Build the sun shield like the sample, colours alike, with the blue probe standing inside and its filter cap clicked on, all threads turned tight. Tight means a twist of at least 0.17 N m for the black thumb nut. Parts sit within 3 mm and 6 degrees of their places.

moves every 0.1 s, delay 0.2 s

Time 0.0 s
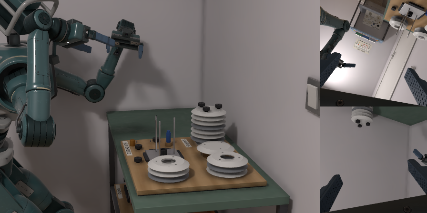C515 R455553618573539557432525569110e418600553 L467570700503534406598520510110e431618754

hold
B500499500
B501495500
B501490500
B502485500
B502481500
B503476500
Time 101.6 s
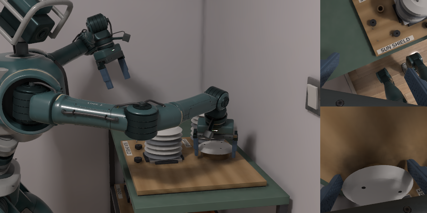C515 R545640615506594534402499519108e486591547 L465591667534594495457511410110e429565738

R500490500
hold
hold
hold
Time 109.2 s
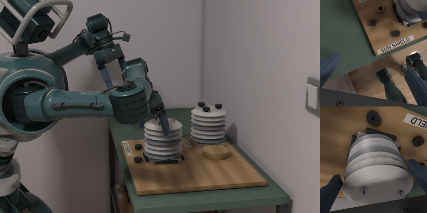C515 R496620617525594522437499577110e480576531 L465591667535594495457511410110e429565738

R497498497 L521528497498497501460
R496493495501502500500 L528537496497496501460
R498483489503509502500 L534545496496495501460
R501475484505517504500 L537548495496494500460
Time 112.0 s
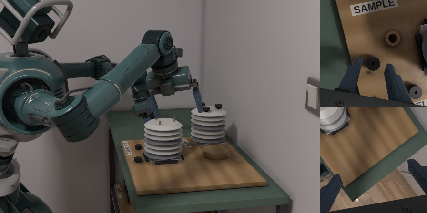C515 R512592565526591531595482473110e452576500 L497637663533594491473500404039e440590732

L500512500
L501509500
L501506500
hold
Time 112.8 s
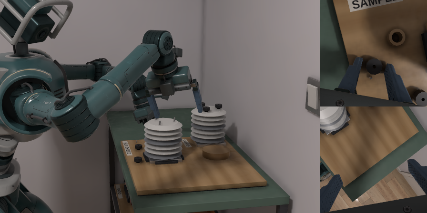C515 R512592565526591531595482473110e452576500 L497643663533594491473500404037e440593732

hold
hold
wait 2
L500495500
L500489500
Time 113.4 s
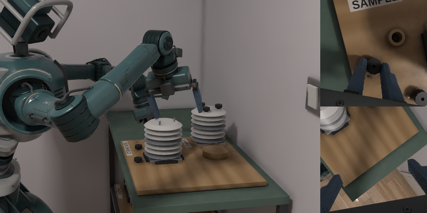C515 R512592565526591531595482473110e452576500 L497642663533594491473500404024e440593732

L500485500
L500486500
L500491500
hold
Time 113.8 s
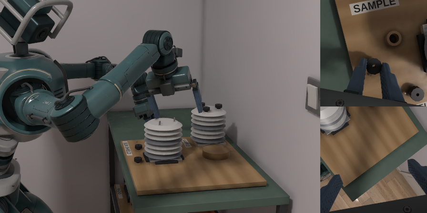C515 R512592565526591531595482473110e452576500 L497638663533594491473500404024e440591732

hold
hold
L500491500
L500480499
L501465497500496500500
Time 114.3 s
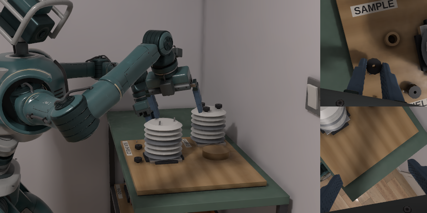C515 R512592565526591531595482473110e452576500 L497636663532594491473500404024e441590732

L503457493500490502500e511475488
L508460483499475505500e523472473
L513468472498461508500e532474457
L515476466499451508500e535477444
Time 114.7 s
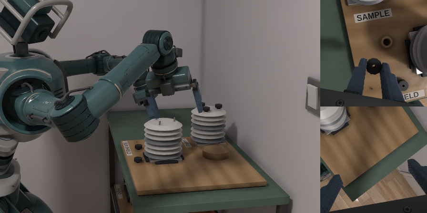C515 R512592565526591531595482473110e452577501 L498621661532595494483499401024e446581726

L515480464500448506500e530479440
L515483464501448503500e522472438
L515484464503448501500e514466434
L515483466505450499500e507469432
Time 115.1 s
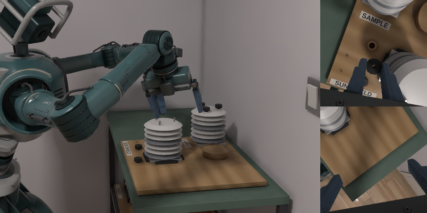C515 R512592565526591531595482473110e452576500 L503612648521597509543499410024e456574707

L513485468506454497500e501477431
L512489472506458496500e498487433
L511496475505464496500e496500438
L509504482504474497500
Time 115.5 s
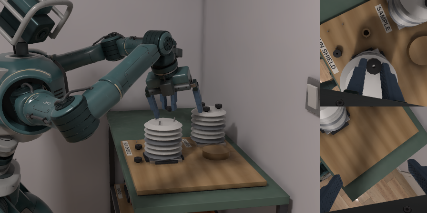C515 R512592565526591531595482473110e452576501 L509605633508596526592503461024e459561679

L505510491502486498500
L502510497
hold
hold
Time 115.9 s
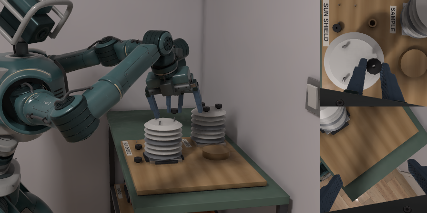C515 R512592565526591531595482473110e452576500 L512606625500594533600500499024e457563658

hold
L500501500
L500502500
L499504500
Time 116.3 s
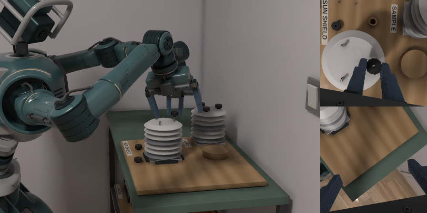C515 R512592565526591531595482473110e452576500 L512608625501595533600500500024e457564659

L499505500
L500505500
L500505500
L500506500
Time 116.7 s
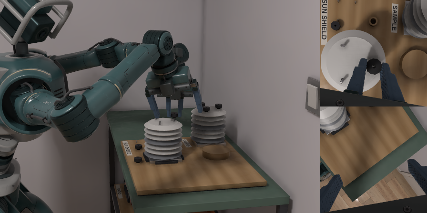C515 R512592565526591531595482473110e452576500 L512609625501595533600500500024e458565659

L500505500
L500504500
hold
hold
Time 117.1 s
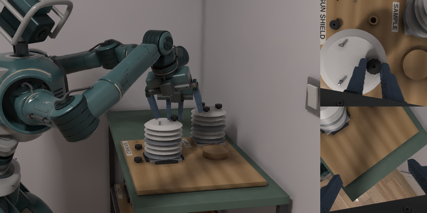C515 R512592565526591531595482473110e452576500 L512611625501595533600499500024e458566660

L499503500491487498510
L499503501482474497500
L500503502478467495500
L501500501480469494500e501501547
L500500500487480495500
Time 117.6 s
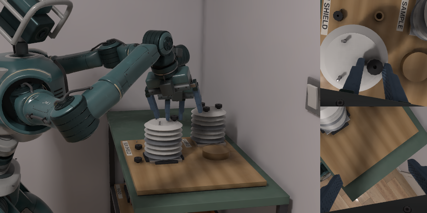C515 R512592565526591531595482473110e452576500 L512612626497599517597499523034e460567672

hold
L500500499499499500500
hold
L500500500500504500478
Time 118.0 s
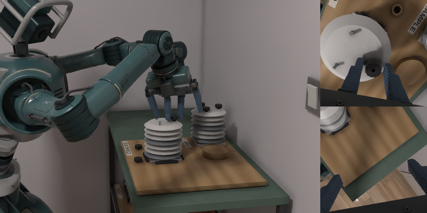C515 R512592565526591531595482473110e452576500 L512612626501600501589499546034e461567680

L500500500500525500500
L500500500500547500500
L500500501500559500500e500501502
L500500500500561500500
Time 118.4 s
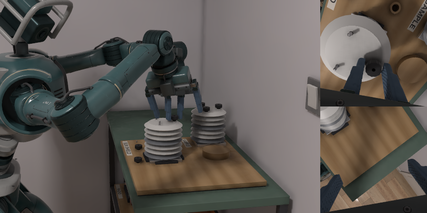C515 R512592565526591531595482473110e452576500 L512612626501600500597499523024e461568680

L500500500500562500500
L500500500500563500500
L499500500500563500500e500501502
L499500500500562500500
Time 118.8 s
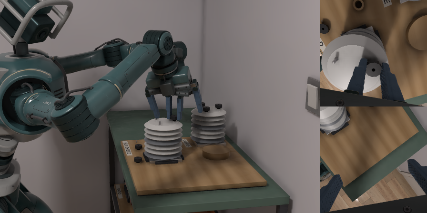C515 R512592565526591531595482473110e452576500 L512612626501600500580499439023e461569680

L499500500501562500500
L500500500501561500500
L500501500500562500500e501502500
L500501500500562500500
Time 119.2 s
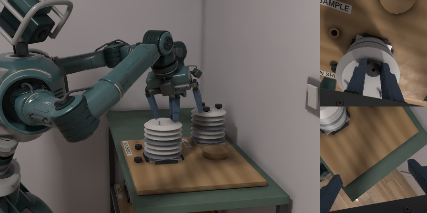C515 R512592565526591531595482473110e452576500 L512612625502600500502500400023e461570680

L499500500501562500500
L499500501501562500500e500500500
L500500501500562500500
L500500501500562500500
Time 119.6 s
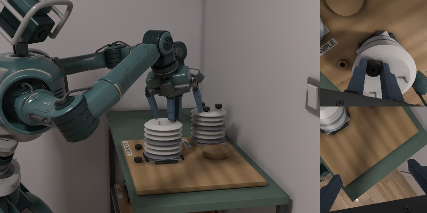C515 R512592565526591531595482473110e452576500 L512612625501600499424500436023e461571680

L500500501501562500500
L500500501500562500500e500500500
L500500501500562500500
L500500501500562500500
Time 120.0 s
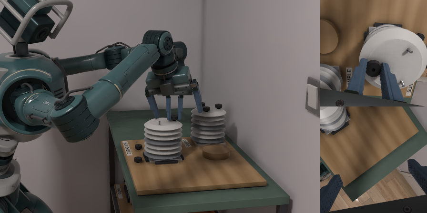C515 R512592565526591531595482473110e452576500 L512612625500600499400501509023e462572680

L500500501500562500500e501500498
L501500501500562500500
L501500501500561500500
L500500500500562500500e500500499
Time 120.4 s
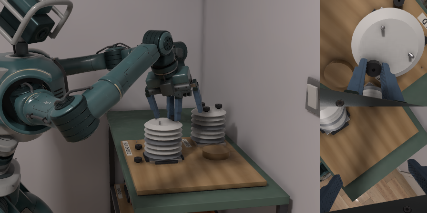C515 R512592565526591531595482473110e452576500 L511612625500600499455500589023e462572680

L500500500500562500500
L501500500500558500500
L501500500500536500500
L500500500500510500511
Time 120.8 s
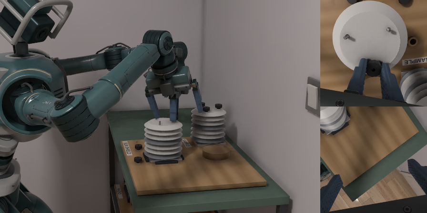C515 R512592565526591531595482473110e452576500 L511612626500600500531500595023e462572680

L500500500500478499500e500496501
L500500500500453499500
L500500500500441500500
L500501499499439500500
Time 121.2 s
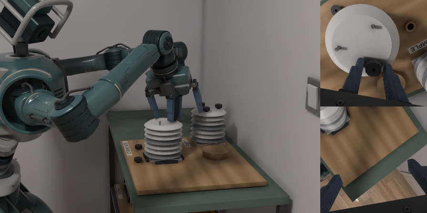C515 R512592565526591531595482473110e452576500 L512612626501600500540499592034e462572680

L500501499500439500500e499498501
L500500500500438500500
L500499500500438500500
L500500500500438500500
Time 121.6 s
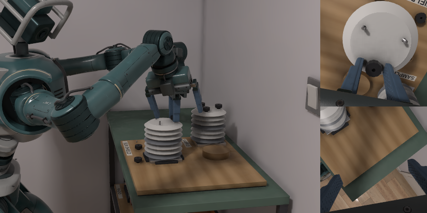C515 R512592565526591531595482473110e452576500 L512612626500600500454500589034e462572680

L500500500500439500500e499496501
L500500500500439500500
L500500500500438500500
L500500500500439500500
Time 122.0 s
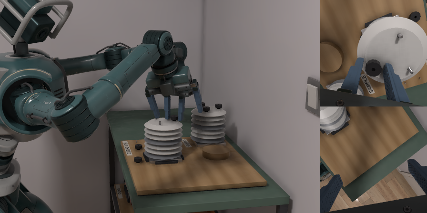C515 R512592565526591531595482473110e452576500 L512612626501600500402501520034e461571680

L500500500500438500500e499498501
L500500500500439500500
L500500500500438500500e499496500
L500500500500438500500
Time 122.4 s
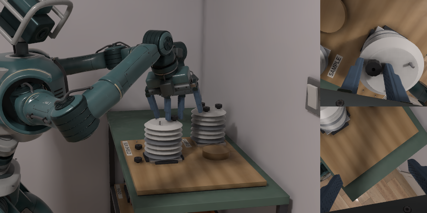C515 R512592565526591531595482473110e452576500 L512612626501600500416501445034e461571680

L500500500500439500500
L500500500500439500500e499497500
L500500500500438500500
L500500500500438500500
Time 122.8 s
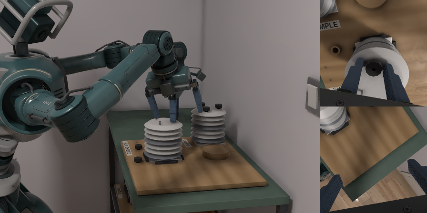C515 R512592565526591531595482473110e452576500 L512612625501600500501500400034e461570680

L500500500500438500500e499497500
L500500500500439500500
L500500500500439499500
L500500500500439499500e498495502
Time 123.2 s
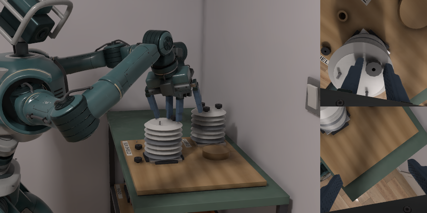C515 R512592565526591531595482473110e452576500 L512612626501600500579500439034e461568680

L500500500499438500500
L500500500499447500478
L500500500500488500500
L500500500500533500500
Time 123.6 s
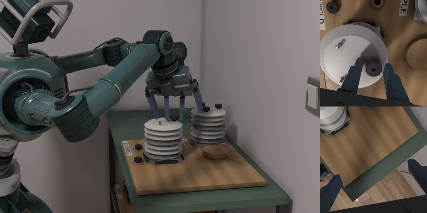C515 R512592565526591531595482473110e452576500 L512612625501600500599499512034e461567680

L500500500500557500500e500501500
L500500500500561500500
L500500500500562500500
L500500500500561500500
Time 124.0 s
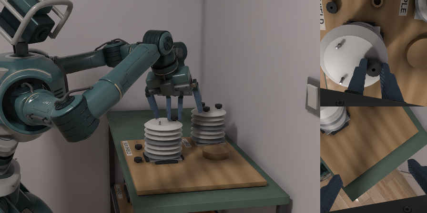C515 R512592565526591531595482473110e452576500 L512612626501600500599499489022e461568680

L500500500500562500500e500502501
L499500500500562500500
L499500500501562500500
L500500500501562500500e500501499
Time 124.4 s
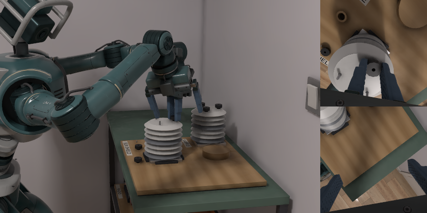C515 R512592565526591531595482473110e452576501 L512612626501600500553499415022e461569680

L500500500501562500500
L500500500501561500500
L500500500501561500500e499501500
L500500500501562500500
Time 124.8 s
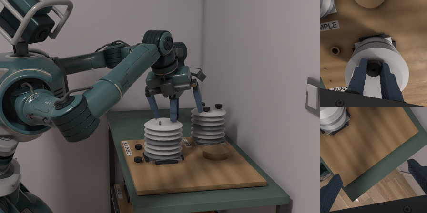C515 R512592565526591531595482473110e452576500 L512612625501600499467500406022e461570680

L500500500500562500500
L500500500500562500500e500501500
L500500500500562500500
L500500500500561500500
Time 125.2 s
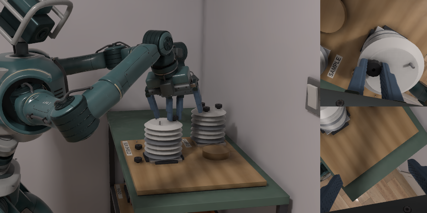C515 R512592565526591531595482473110e452576500 L512613625500600500403500477022e462571680

L500500500500562500500e500500500
L500500500500562500500
L500500500500562500500
L500500500500562500500
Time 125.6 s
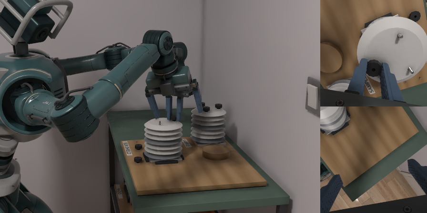C515 R512592565526591531595482473110e452576500 L512613625501600500421500561022e462572680

L500500500500561500500e500499500
L500500500500561500500
L500500500500562500500
L500500500500558500500
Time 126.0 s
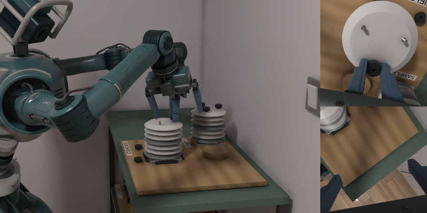C515 R512592565526591531595482473110e452576500 L512613626501600500498500600022e462572680

L500500500500537500500
hold
hold
L500500500500500500500
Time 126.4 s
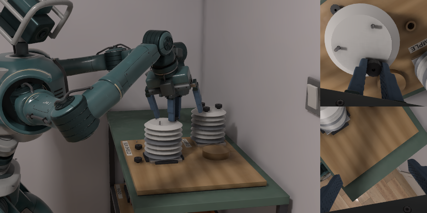C515 R512592565526591531595482473110e452576500 L512613626501600500560500580022e462573680

L500500500500496500512
L500500500500475500500e499496501
L500500500500453500500
L500500500500441500500
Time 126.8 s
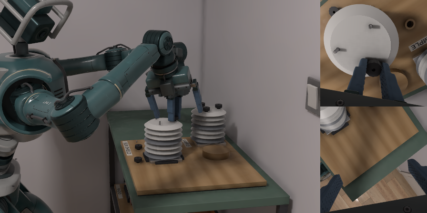C515 R512592565526591531595482473110e452576500 L512613626501600500558500581027e462573680

L500500500500438500500
L500500500500439500500e499497501
L500500500500439500500
L500500500500439500500
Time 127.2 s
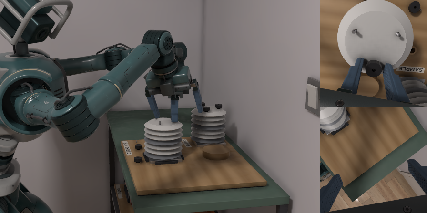C515 R512592565526591531595482473110e452576500 L512613626500600500474500597034e462572680

L500500500500438500500
L500500500500438500500e499497501
L500500500500439500500
L500500500500439500500
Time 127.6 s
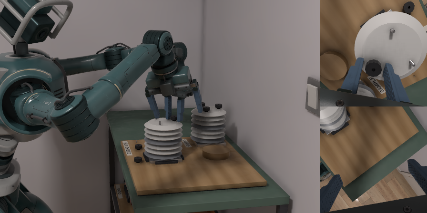C515 R512592565526591531595482473110e452576500 L512613626501600500409501541034e462572680

L500500500500439500500e499498501
L500500500500438500500
L500500500500438500500
L500500500500439500500e499497500
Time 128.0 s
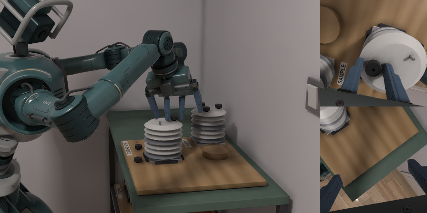C515 R512592565526591531595482473110e452576500 L512613626501600500411501455034e461571680

L500500500500439500500
L500500500500439500500
L500500500500439500500e499497500
L500500500500438500500
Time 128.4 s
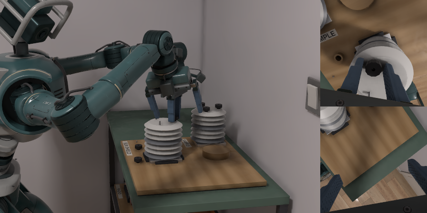C515 R512592565526591531595482473110e452576501 L512613626501600500478500402034e461570680

L500500500500438500500
L500501500500440500500
L500500500500438499500e499497502
L500500500500438499500
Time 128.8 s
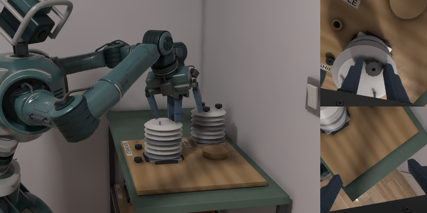C515 R512592565526591531595482473110e452576501 L512613625500600500562500422034e461570680

L500500501500439500500e499494500
L500500500499439500500
L500499500500447500478
L500500500500488500500
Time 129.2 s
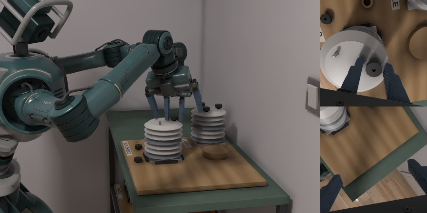C515 R512592565526591531595482473110e452576500 L512613626501600500600499499034e461568680

L500500500500533500500
L500501500500557500500e500501501
L500501500500561500500
L500501500500562500500
